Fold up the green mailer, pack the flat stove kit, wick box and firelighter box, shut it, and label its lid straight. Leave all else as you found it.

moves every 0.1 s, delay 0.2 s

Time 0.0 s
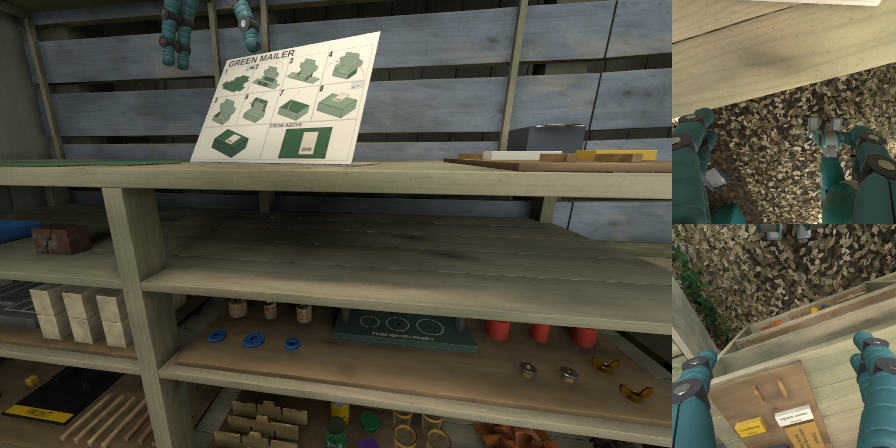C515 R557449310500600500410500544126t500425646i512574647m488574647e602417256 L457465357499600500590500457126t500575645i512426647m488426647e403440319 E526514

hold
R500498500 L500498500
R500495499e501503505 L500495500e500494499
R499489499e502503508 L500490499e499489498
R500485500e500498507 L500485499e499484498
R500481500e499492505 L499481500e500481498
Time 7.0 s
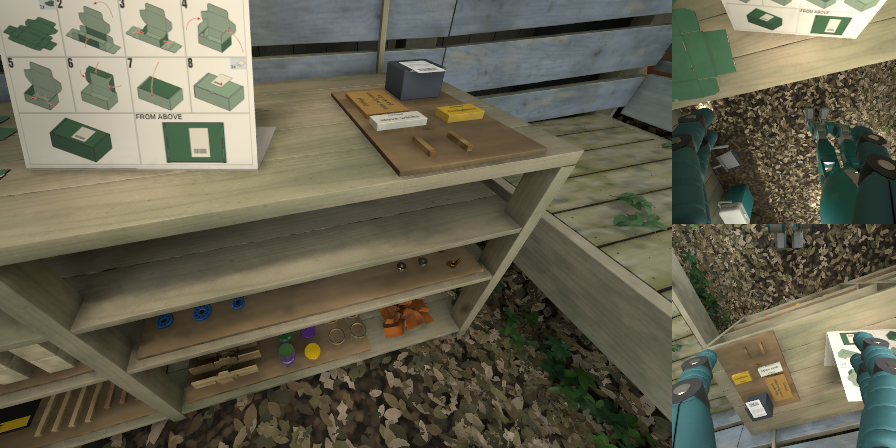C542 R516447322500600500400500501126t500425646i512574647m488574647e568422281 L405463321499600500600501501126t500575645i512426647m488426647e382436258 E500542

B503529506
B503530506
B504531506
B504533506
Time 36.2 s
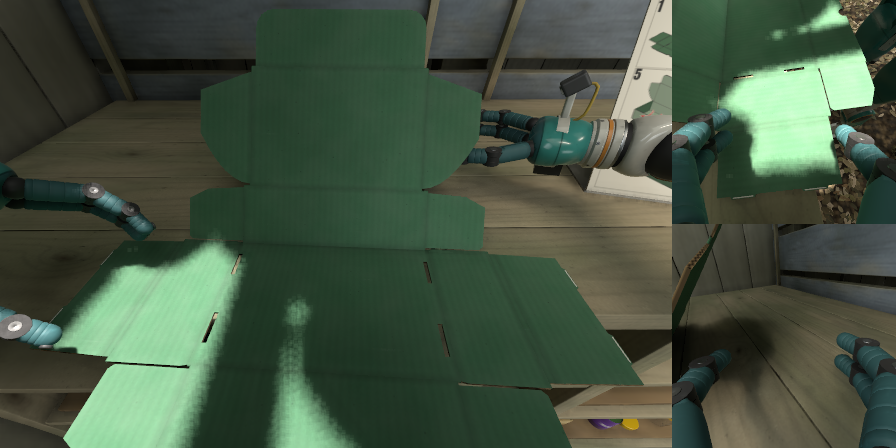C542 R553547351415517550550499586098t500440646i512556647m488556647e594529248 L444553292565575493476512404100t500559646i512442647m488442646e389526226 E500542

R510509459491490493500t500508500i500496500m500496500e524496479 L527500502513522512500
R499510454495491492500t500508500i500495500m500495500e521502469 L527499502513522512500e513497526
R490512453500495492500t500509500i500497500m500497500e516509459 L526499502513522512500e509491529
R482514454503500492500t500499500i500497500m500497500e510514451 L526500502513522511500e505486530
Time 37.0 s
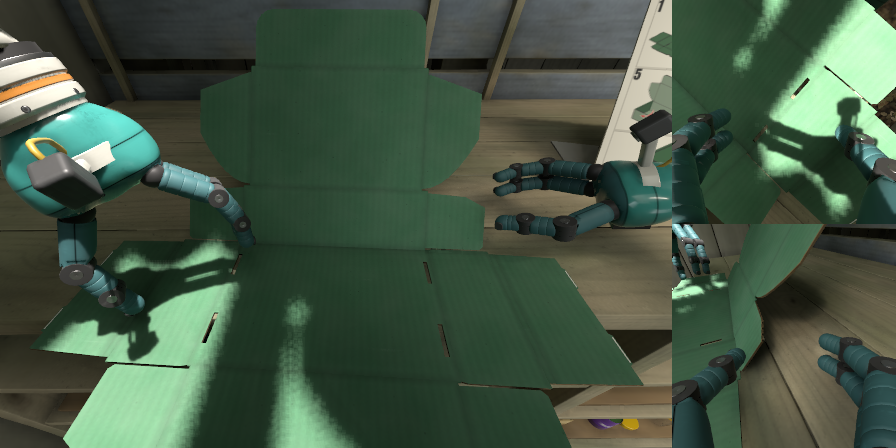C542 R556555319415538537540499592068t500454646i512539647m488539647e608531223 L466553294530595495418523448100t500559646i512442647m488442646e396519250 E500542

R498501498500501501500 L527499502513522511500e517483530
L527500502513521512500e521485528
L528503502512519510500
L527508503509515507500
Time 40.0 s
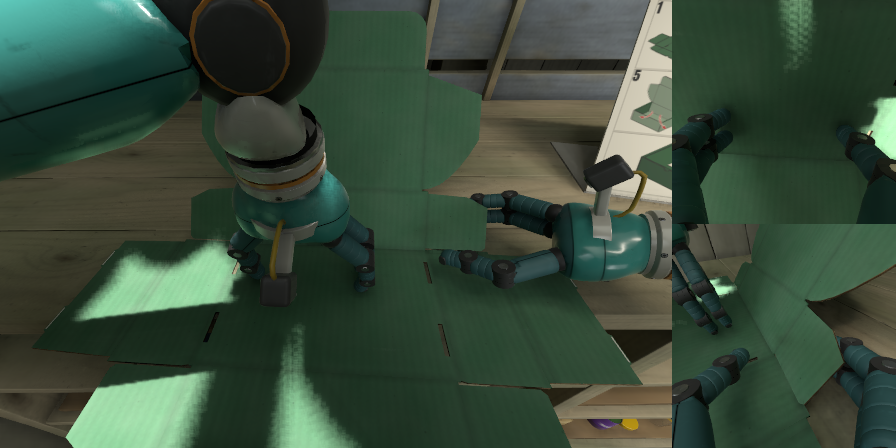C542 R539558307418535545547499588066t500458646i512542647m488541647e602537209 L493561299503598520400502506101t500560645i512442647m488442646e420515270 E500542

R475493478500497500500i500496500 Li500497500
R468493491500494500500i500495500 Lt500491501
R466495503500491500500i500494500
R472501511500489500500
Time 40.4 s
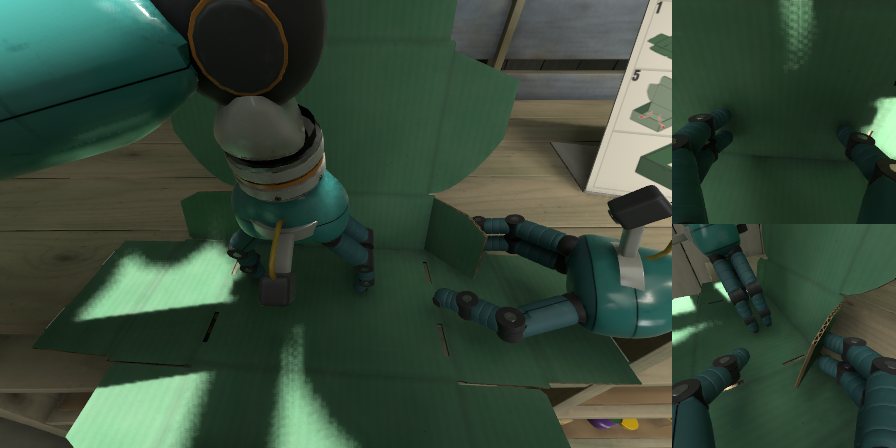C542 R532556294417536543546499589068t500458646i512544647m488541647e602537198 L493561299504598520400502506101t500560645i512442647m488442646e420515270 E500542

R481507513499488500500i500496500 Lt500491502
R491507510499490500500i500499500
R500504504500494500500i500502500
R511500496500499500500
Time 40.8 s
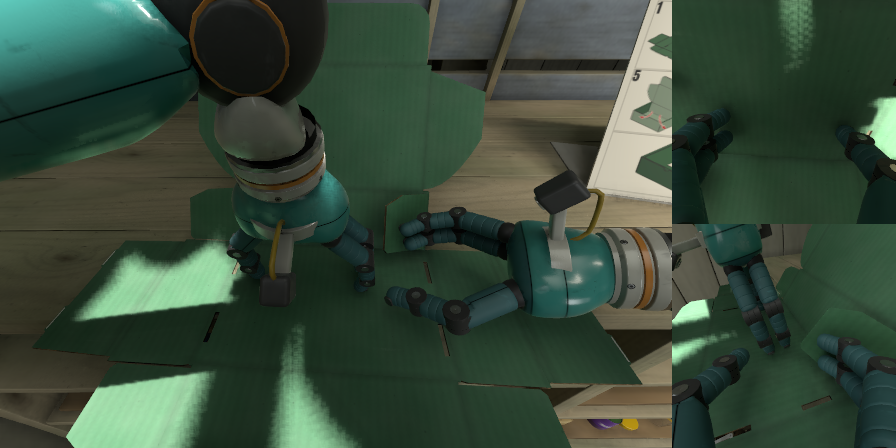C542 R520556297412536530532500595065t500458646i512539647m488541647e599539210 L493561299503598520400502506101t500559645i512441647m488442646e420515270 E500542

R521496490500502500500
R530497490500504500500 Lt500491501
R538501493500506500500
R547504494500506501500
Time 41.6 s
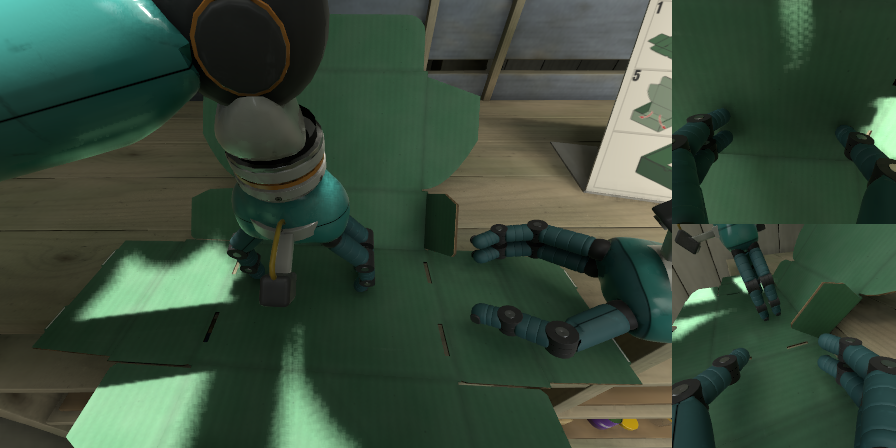C542 R543557291413535534536500593066t500458646i512540647m488541647e608533199 L493561299503598520400502506101t500559646i512441646m488442646e420515270 E500542

R523500465500495501500
R507500455 Li500499501
R496501449500501501500
R487503449502506506500
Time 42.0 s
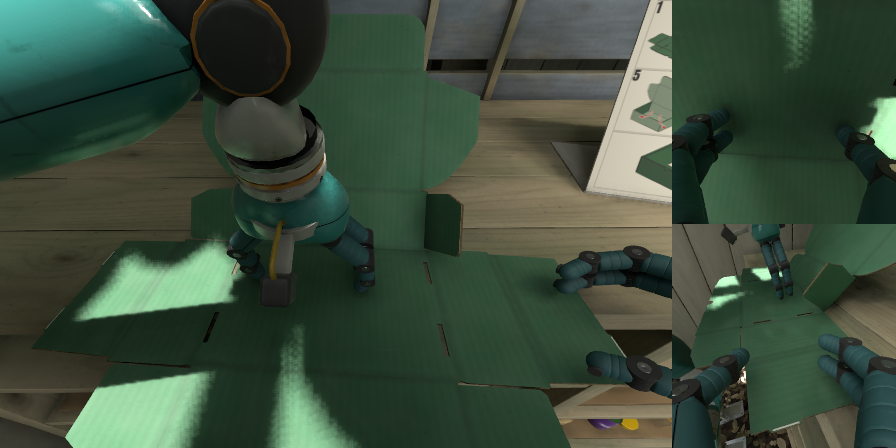C542 R559556279410535527528499596066t500458646i512540647m488541647e614527190 L493561299503598520400502506101t500560645i512441646m488442646e420515270 E500542

R480505451505509511500
R475507456508512515500 Lt500490501
R472508459509514518500
R470509461509514519500
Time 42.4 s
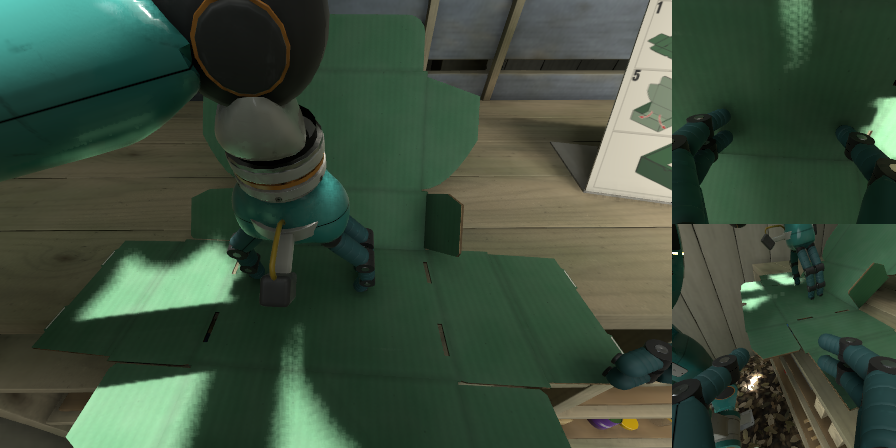C542 R554557257410527534535498594066t500458646i512540647m488541647e605524165 L493561299503598520400502506101t500560645i512441646m488442646e420515270 E500542

R469511464509513518500
R466519473507510514500 Li500500501
R462527483505507510500
R460533495503503505500
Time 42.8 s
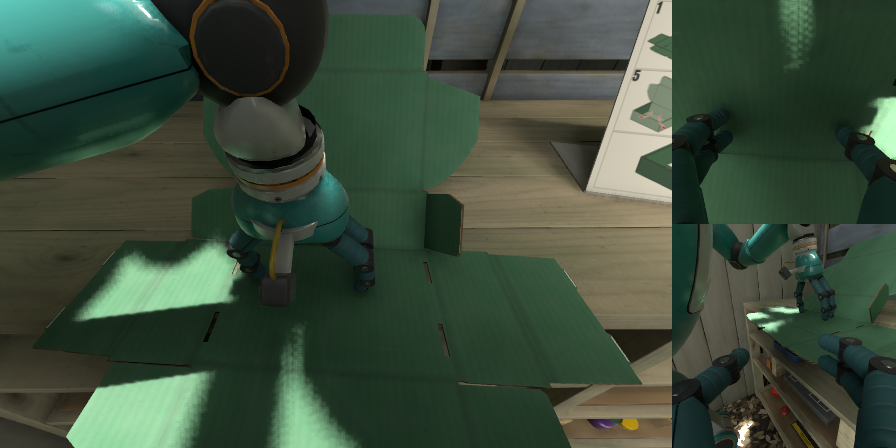C542 R541560241416497554554498584066t500458646i512540647m488541647e577523147 L493561299503598520400502506101t500559645i512441646m488442646e420515270 E500542

R460534505
R459525516 Lt500490502
R458513524
R462503526 Li500501501
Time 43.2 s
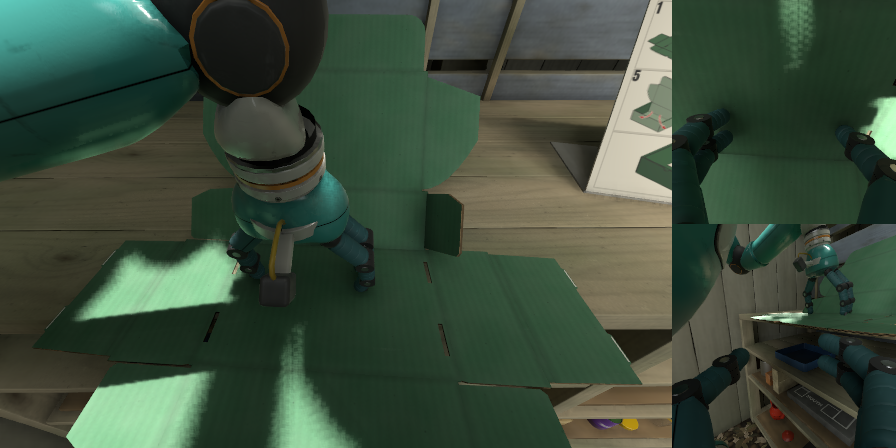C542 R525572237421486560560499580066t500458646i512540647m488541647e562528151 L493561299503598520400502506101t500559645i512441646m488442646e420515270 E500542

R470499523
R484499514
R495500506
hold
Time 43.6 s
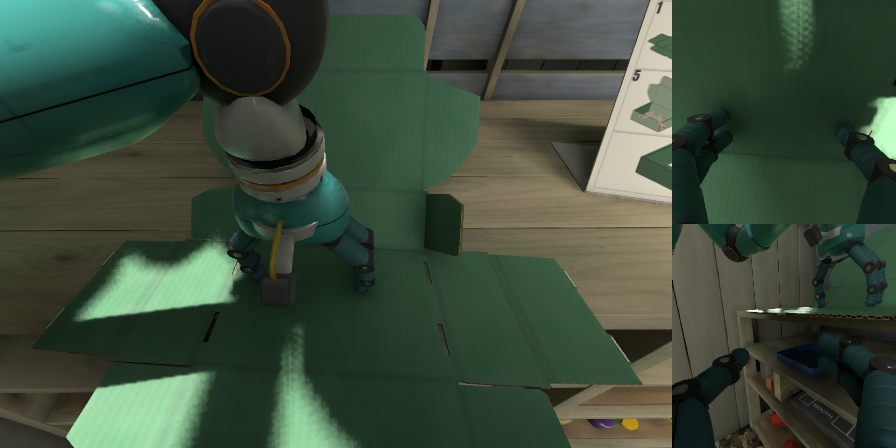C542 R508575247420486559560499580066t500458646i512540647m488541647e554533158 L493561299503598520400502506101t500559646i512441646m488442646e420515270 E500542

hold
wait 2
R501501500
R501502500 Lt500489501
hold
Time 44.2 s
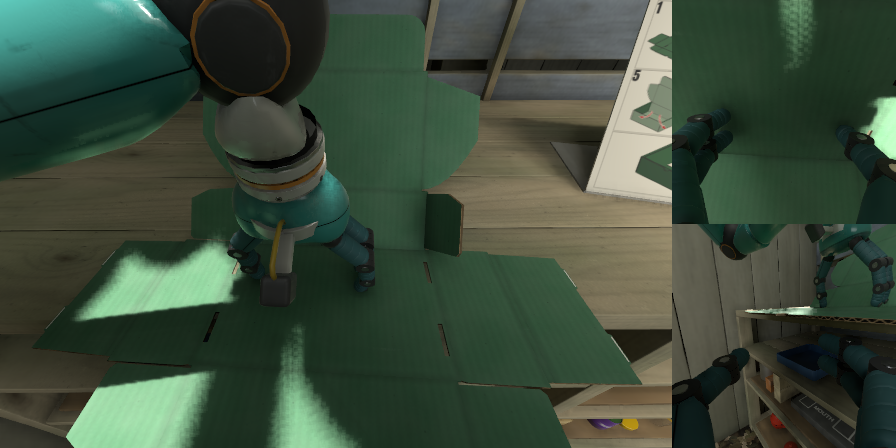C542 R507575248420487559560499580066t500458646i512540647m488541647e553533159 L493561299503598520400502506101t500560646i512442647m488442646e420515270 E500542

Li500501501
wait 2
R500489501498500499500
R501477501496500496500 Li500502501
R501472502494500492500
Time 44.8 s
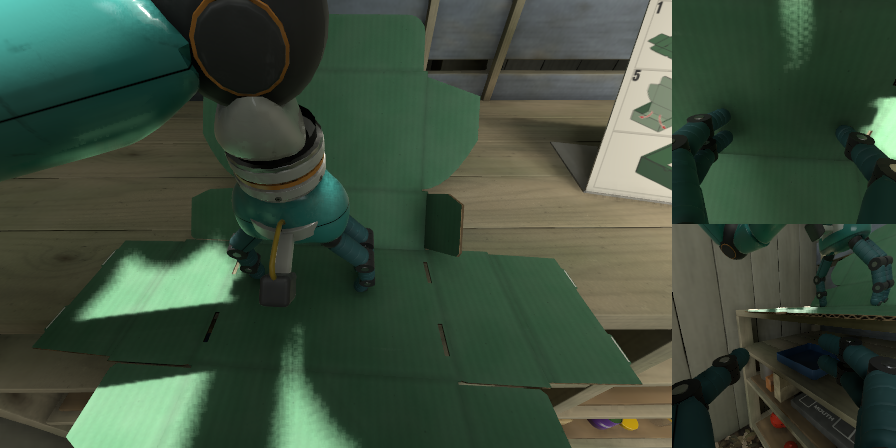C542 R507575248420487559560499580066t500458646i512540647m488541647e554533159 L493561299503598520400502506101t500559645i512441646m488442646e420515270 E500542

R501471505492500489500
R501470511492500489500
R502470516493500490500
R502474522494500491500e510502503
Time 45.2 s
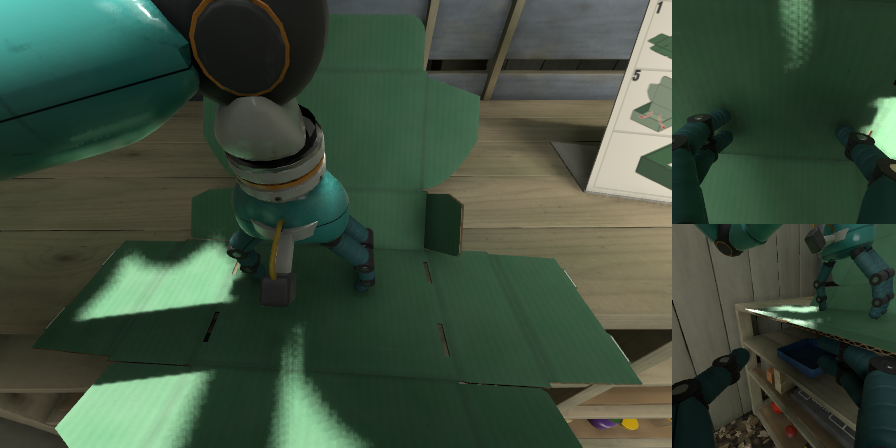C542 R508566249420501560560500580066t500458646i512541647m488541647e556527150 L493561299503598520400502506101t500559645i512441646m488442646e420515270 E500542

R502479527495500491500i500501500e505511512
R501483530495500492500i500502500e501516519
R501486530495500493500i500504500e495518523
R500488531495500493500 Li500503501
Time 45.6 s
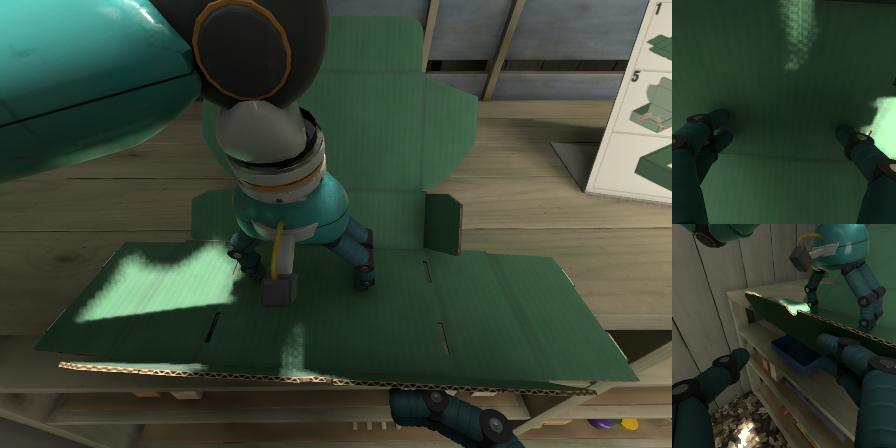C542 R508556257421518559560500580065t500458646i512539647m488541647e561528151 L493562299503598520400502505101t500559645i512441646m488442646e420515270 E500542

R499491532496500493500i500505500
R499500530496500494500i500501500
R499507524496500495500m500507501
R500504505499500499500i500499500m500508501 Lt500489502i500504502
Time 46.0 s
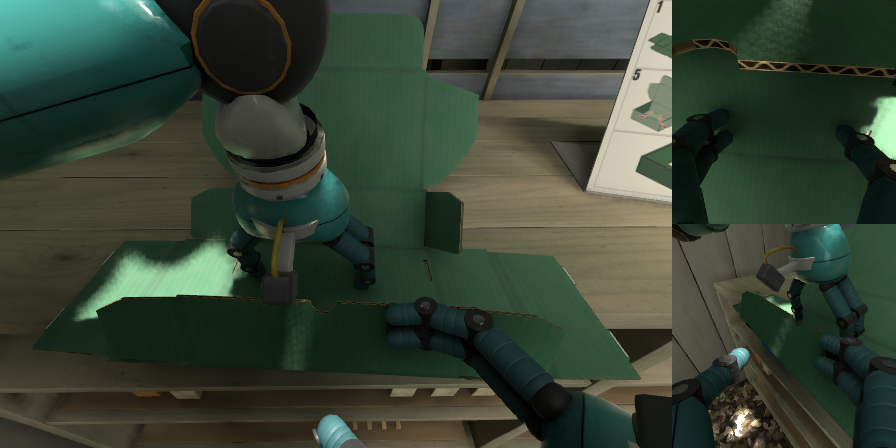C542 R509550269424530557560500580064t500458646i512542647m488536646e558535161 L493561299503598521400502505101t500559645i512441646m488442646e420515270 E500542

R500499484503499504500m500509501
R501505469505499507500m500509500e510480465
R503515464506499508500m500507500
R506517465504499506500 Li500504501
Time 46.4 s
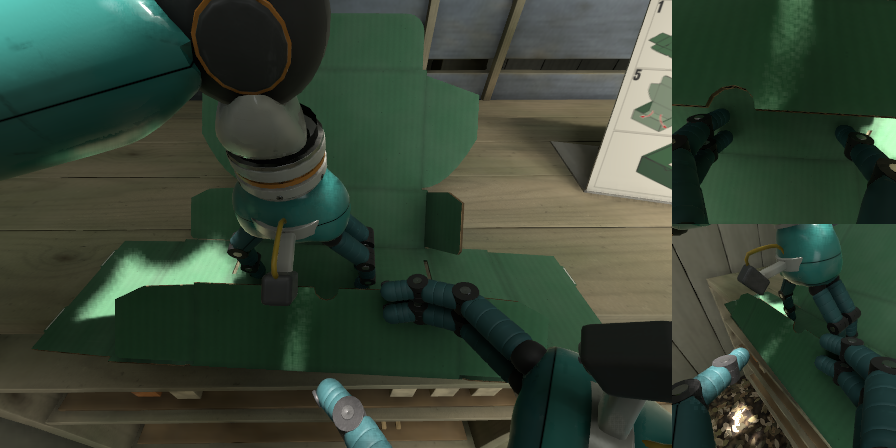C542 R508550271424531557560499580066t500458646i512542647m488539647e558536163 L493561299503598520400502505100t500559646i512441647m488442646e420515270 E500542

R511514468502497503500
R518508474498494498500m500498500
R526504479495491493500m500496500 Lt500490501
R531502483494491491500m500496500 Li500505501
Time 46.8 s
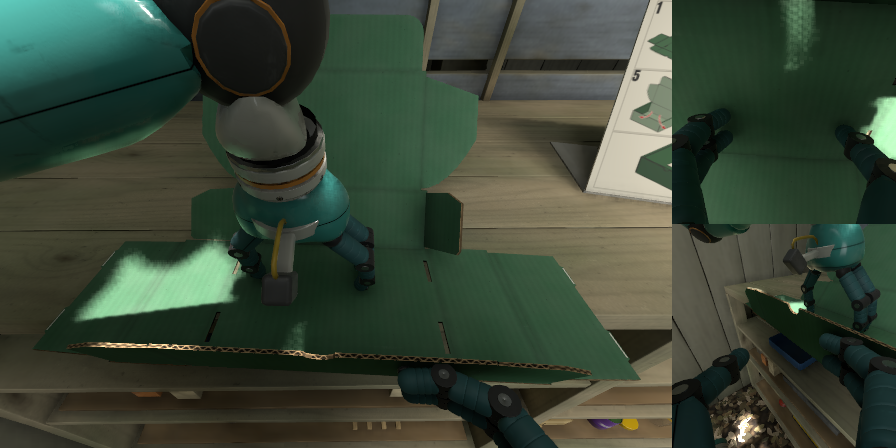C542 R510555256421521557558499581069t500458646i512541647m488546647e565527150 L493561299503598520400502505100t500559646i512441647m488442646e420515270 E500542

R534504486495492492500e530492500
R535505491497495496500e524492499
R532506496e521492498
R520504499e512495499
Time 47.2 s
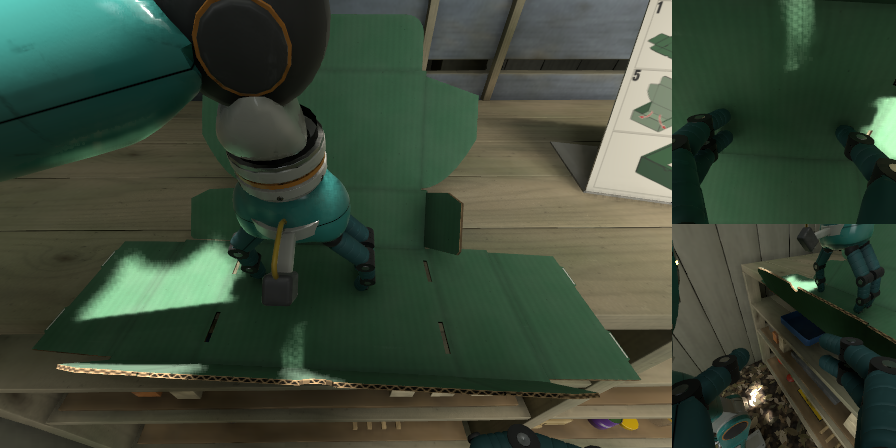C542 R523556247418534545548499588067t500458646i512541647m488542647e579523148 L493561299503598520400502505101t500560645i512442647m488442646e420515270 E500542

hold
hold
hold
Lt500490502
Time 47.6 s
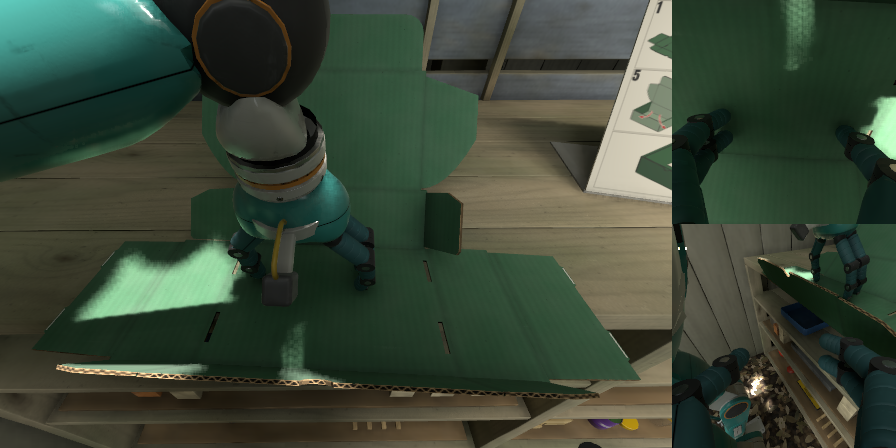C542 R532558246417535544547500588067t500458646i512541647m488542647e584521148 L493561299503598520400502505101t500559645i512442646m488442646e420515270 E500542

hold
Li500505501
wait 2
R508501508
R516501516500499500500
R513500527
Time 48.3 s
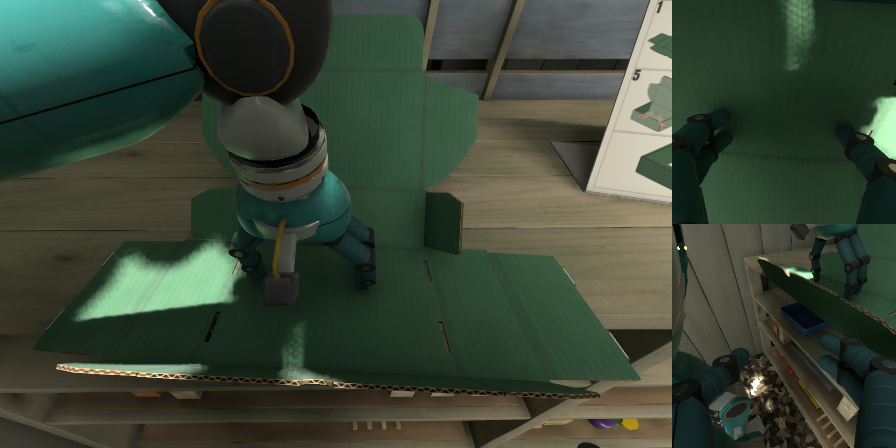C542 R532558246417535544547500588067t500458646i512541647m488542647e584521148 L494561299503598520400502505101t500559646i512442646m488442646e420515270 E500542

R505500535
R498500539
R494500539 Lt500490501i500505502
R486498535500499499500e499521535
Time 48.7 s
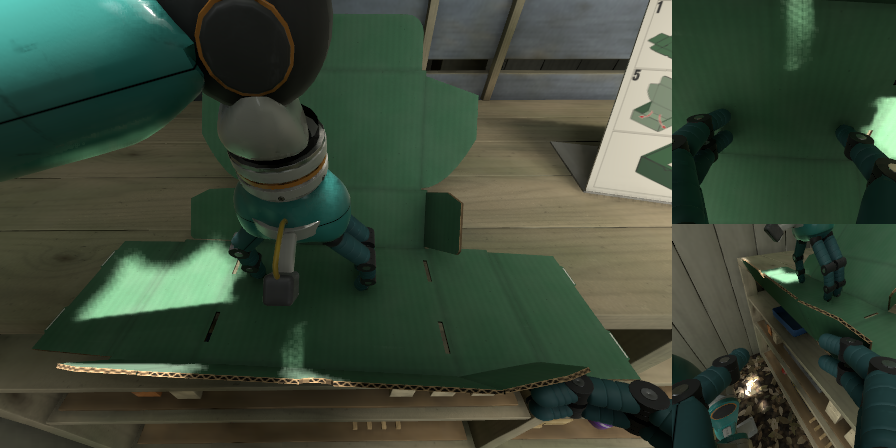C542 R536558258417535543546500589066t500458646i512541647m488542647e590527157 L493561299503598520400502505101t500559646i512442646m488442646e420515270 E500542

R478497528500498499500
R470495516500495500500i500503501
R467495504500492500500i500503501
R471500495499489500500i500502500
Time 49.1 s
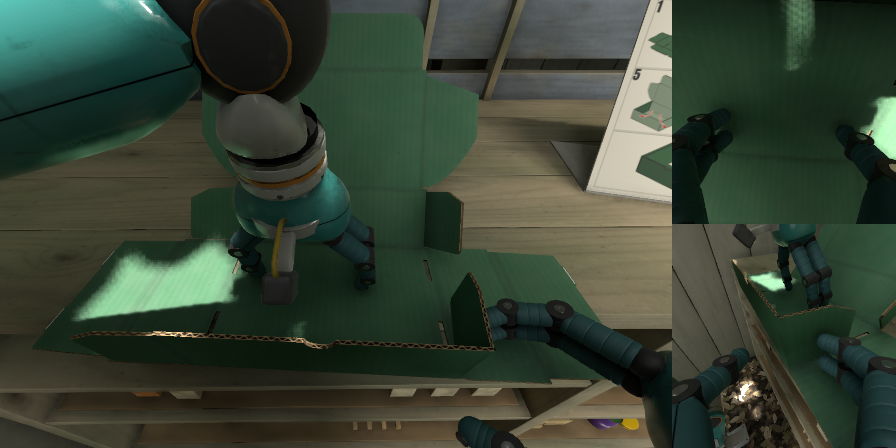C542 R529557271416535541544499590066t500458646i512540646m488542647e590535172 L493561299503598520400502505101t500559646i512442647m488442646e420515270 E500542

R479505491499488500500
R490506493500490500500i500499500m500499500 Li500506501
R499505497500494500500i500499500
R510500505500499500500 Lt500491501
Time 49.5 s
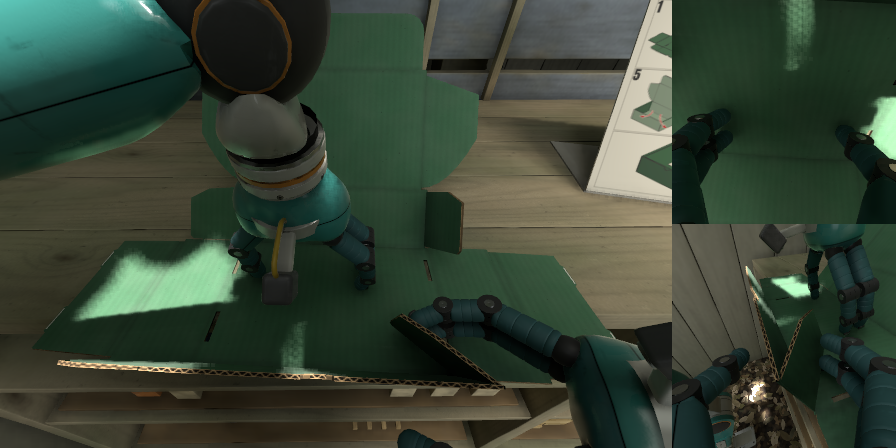C542 R518557268411535528529500596067t500458646i512542647m488542647e590539180 L493561299503598520400502505101t500559646i512442647m488442646e420515270 E500542

R521497510500502500500i500499500
R530497508500506500500m500498500
R536500502500510500500e505490479
R541501497501511499500m500499500e501488471
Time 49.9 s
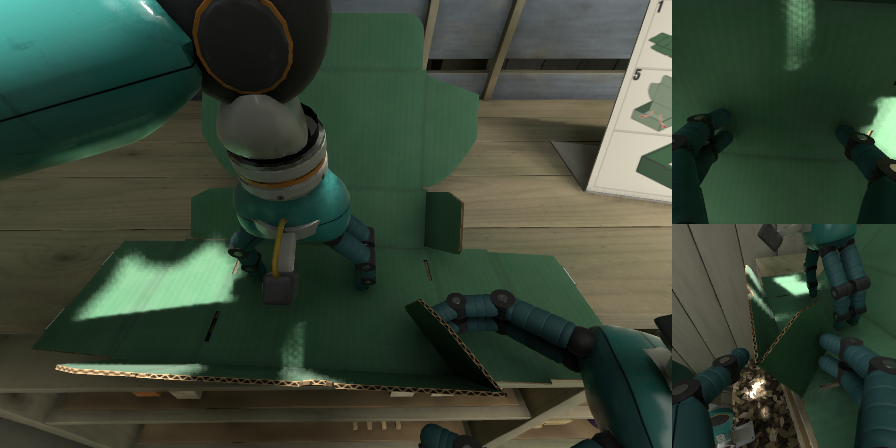C542 R524557270410535527529499596067t500458646i512542647m488542647e593538182 L494561299503598520400502505101t500560645i512442646m488442646e420515270 E500542

R542502496504510499500 Lt500490502
R531504495509506498500
R519506493514500497500
R510506492518495495500
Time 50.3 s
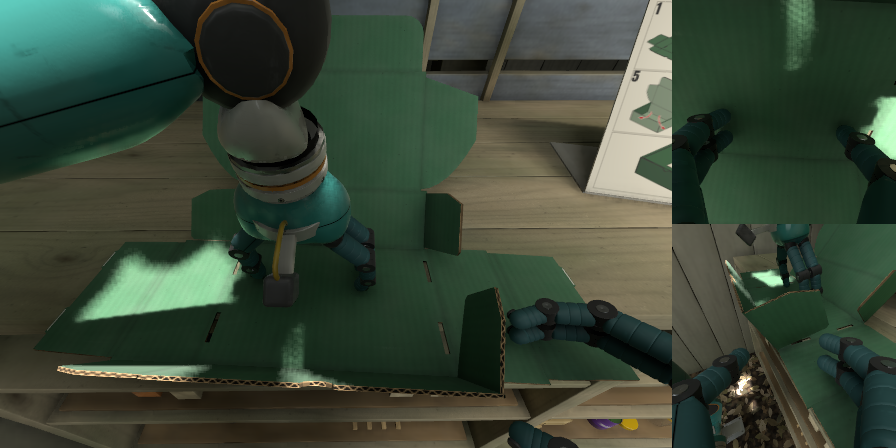C542 R541558269416535541542495590066t500458646i512541647m488541647e594534172 L494562299503598520400502505101t500560645i512442646m488442646e420515270 E500542

R507507492521493494500
R507507491522493494500
R507507491522493494500
R506507491522493493500
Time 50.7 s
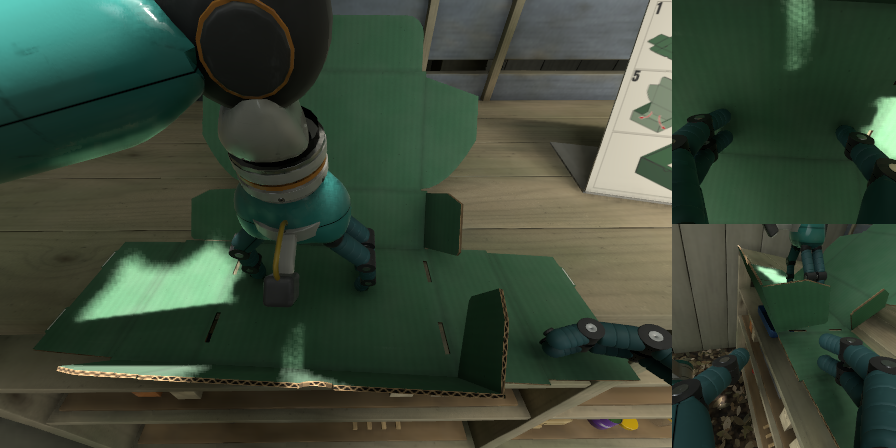C542 R545560265415529544535467588066t500458646i512541647m488541647e592532167 L494562299503598520400502505101t500560646i512442646m488442646e420515270 E500542

R506507491522493493500 Li500506502
R507507491521493494500
R507507491521493494500
R506506493519493494500
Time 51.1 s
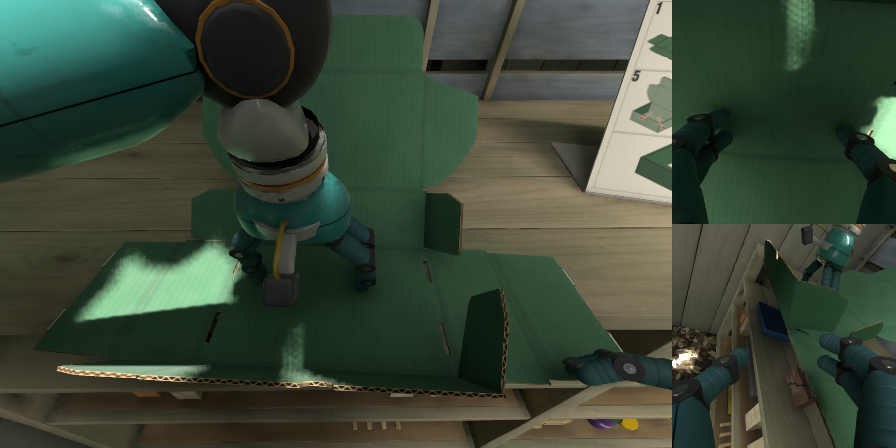C542 R548563261413523544521437575066t500458646i512541647m488541647e589532164 L494562299503598520400502505101t500560646i512442646m488442646e420515270 E500542

R505505495514495496500
R502503498508497498500
hold
hold
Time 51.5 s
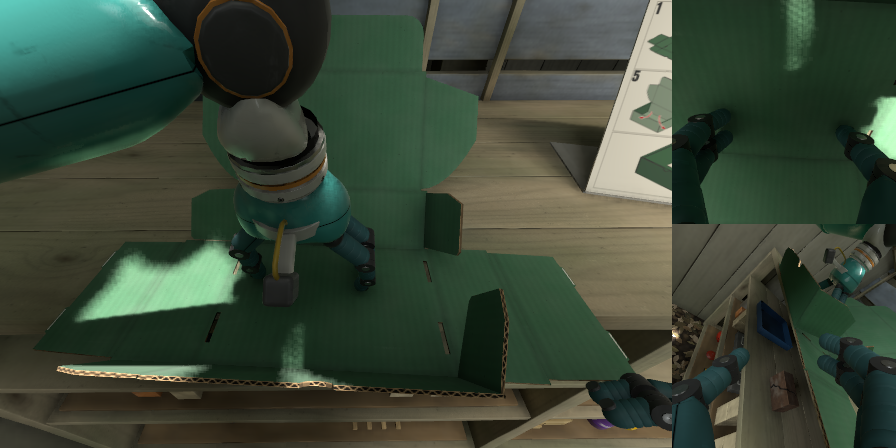C542 R550565258411518541511420559066t500458646i512541647m488541647e588532164 L494562299503598520400502505101t500560646i512442647m488442646e420515270 E500542

hold
R501507503506499497500t500505500i500495500m500495500
R501514505513498494500
R500519507518497492500t500501500i500499500m500499500
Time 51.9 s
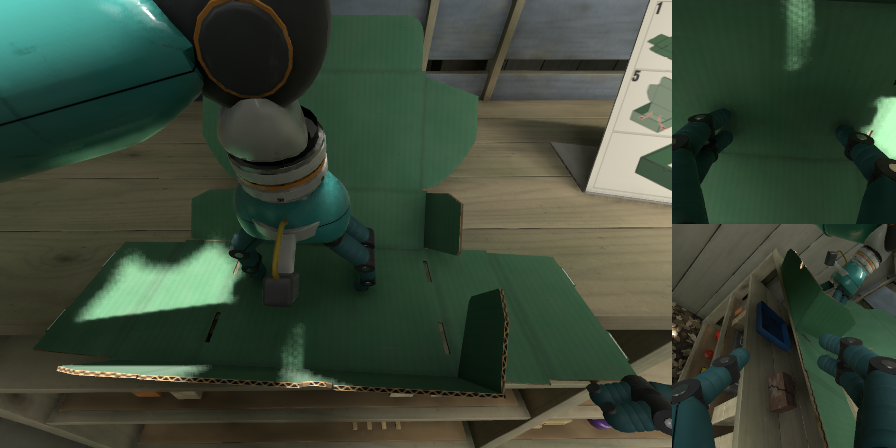C542 R550565258411518541510418557066t500458646i512541647m488540647e588533164 L494562299503598520400502505101t500560646i512442647m488442646e420515270 E500542

R500521508521496490500t500507499i500495499m500495499
R501522509522496490500t500501500i500499500m500499500
R501522509522496490500t500506499i500495499m500495499
R500521510521496491500t500499500i500501500m500501500
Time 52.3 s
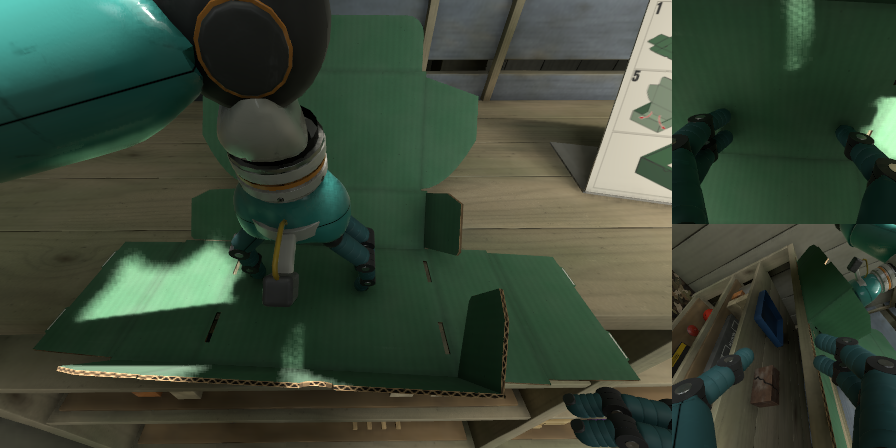C542 R551573260411518541496405532055t500464645i512536646m488535646e585536169 L494562299503598520400502505101t500560646i512442647m488442646e420515270 E500542

R499518512518497494500i500501500
R495514522512497503500
R491509531506497511500
R491499530502498513500t500499500 Li500505501
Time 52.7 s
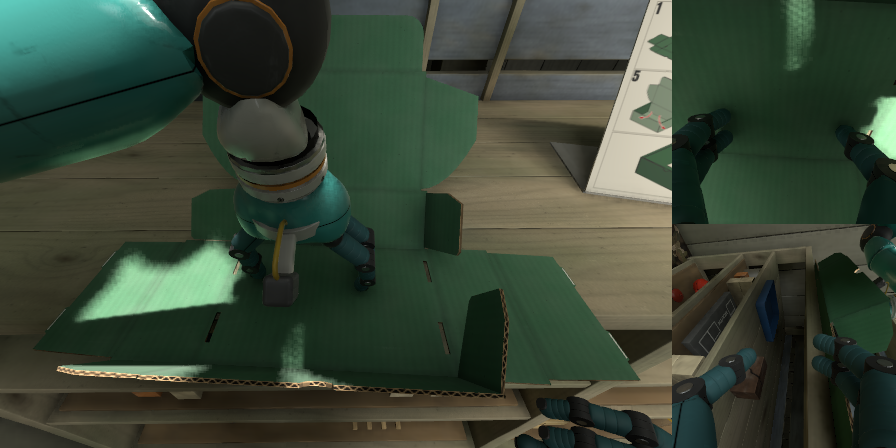C542 R550581265410514541486401504054t500464645i512536646m488535646e583540176 L494562299503598520400502505101t500560646i512442647m488442646e420515270 E500542

R493489521500499509500
R494476512500499504500
R492466506
R487463503499497498500 Lt500491501
